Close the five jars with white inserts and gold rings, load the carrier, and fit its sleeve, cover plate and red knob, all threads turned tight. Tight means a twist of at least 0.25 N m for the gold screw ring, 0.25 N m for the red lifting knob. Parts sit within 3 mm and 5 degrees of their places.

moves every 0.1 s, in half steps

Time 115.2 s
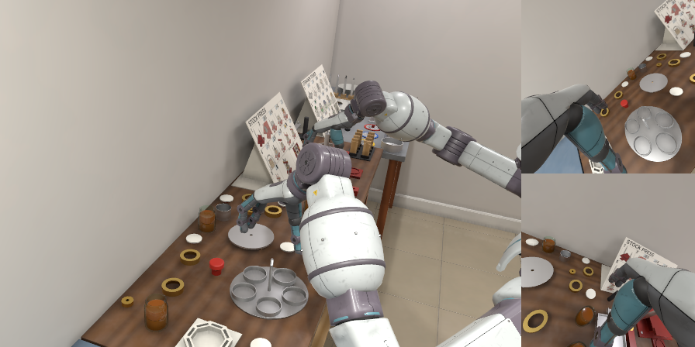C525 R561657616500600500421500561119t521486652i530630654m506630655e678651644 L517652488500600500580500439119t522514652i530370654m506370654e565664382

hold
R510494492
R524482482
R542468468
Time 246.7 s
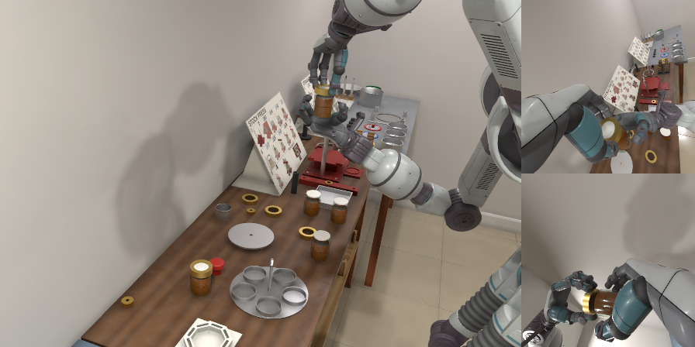C525 R551601577488429430401500517074t521510653i534606654m510605655e683695611 L550587575501600503543502410049t521476653i533407654m509407654e577495443

L503498498499442503500e555436542
L499500498498444501500e522470531
L496500497499438503500t504466491e507484533
L497498499499430503500e494494538
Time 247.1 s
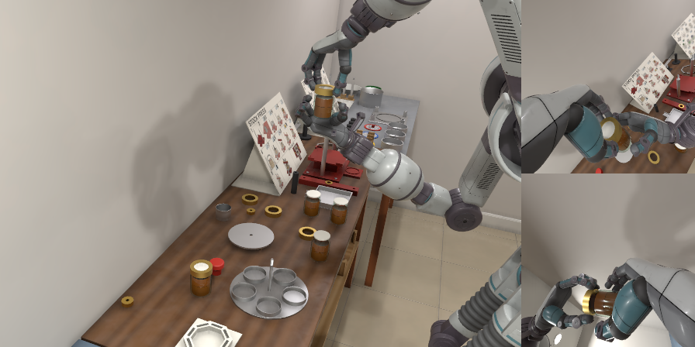C525 R551601577488429430401500517074t521510653i534606654m510605655e684695611 L550587575500600503577502437049t521476653i533407654m509407654e584486451

L503498501499428503500e476506543
L504498503499430503500e463516548
L504498503499448503500e468516541
L500500500498474501500
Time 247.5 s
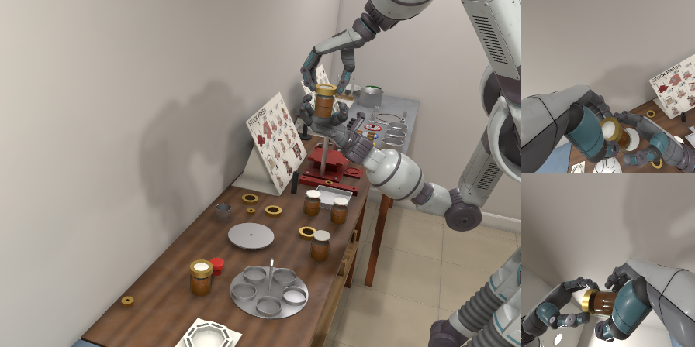C525 R551601577488429431401500517074t521510653i534606654m510605655e683695611 L551587576498600503597503474049t522476653i533407654m509407654e578488459

hold
L501496497
hold
L503500501
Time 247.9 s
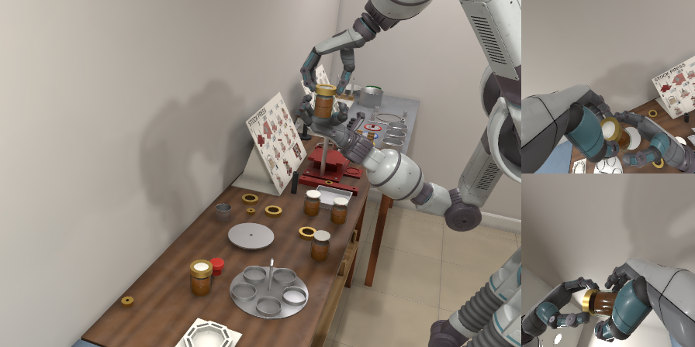C525 R551601577488429430401500517074t521510653i534606654m510605655e683695611 L551587575497600502597503475049t522476653i533407654m509407654e578489460

hold
L501500502
L501500502
hold
hold
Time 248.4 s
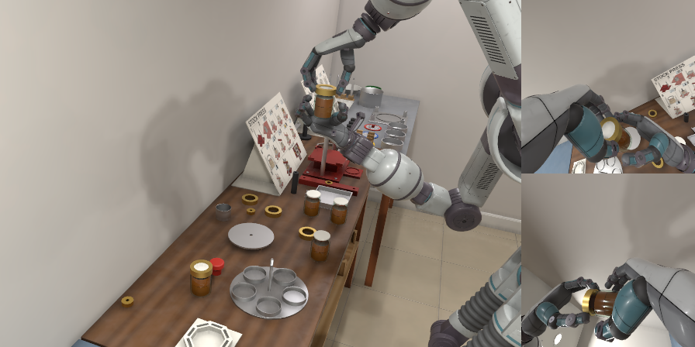C525 R551601577488429430401500517074t521510653i534606654m510605655e683695611 L551587576498600502597503475049t522476653i533407654m509407654e578489460

R500502500t500503500i500498500m499498499
R501504502t500506500i500494500m499494499
R499504503t500509500i500491500m500491500
R499504503t500511500i500489500m500490500
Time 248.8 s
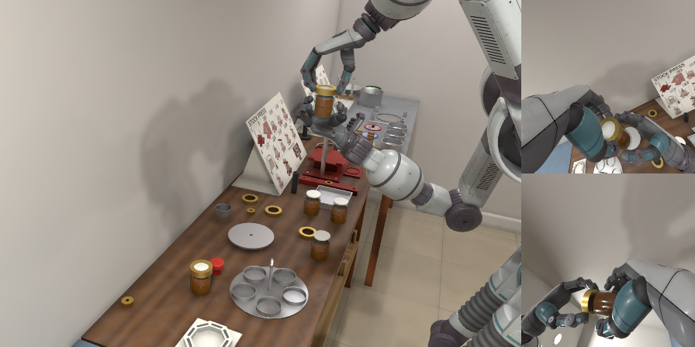C525 R551602577488429430401500517064t521515653i534600654m509600654e684695611 L551587576497600502597503475049t522476653i533407654m509407654e578489460

Rt500511500i500489500m500489500
Rt500510500i500489500m500490500 L500498500500504500500e490510490
Rt500502500i499498500m500498500 L500498500500528500500e452556454
Rt501516497i498493498m500493497 L497500499500556500500e421602416
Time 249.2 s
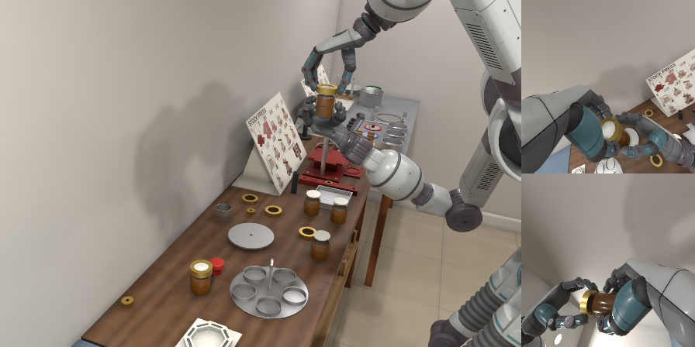C525 R551602578488429431402500517050t521521654i534592655m509593655e684695610 L552587576498600501595503468049t522476653i533407654m509407654e574493457

Rt503530493i498487497m499487495 L493502495502574499500
R497500495t503534491i498484497m499485495 L492500493502582499500
Rt503535491i498481497m499482495 L496498497502582499500
Ri498481496m499481495 L501498502502580499500e470578446
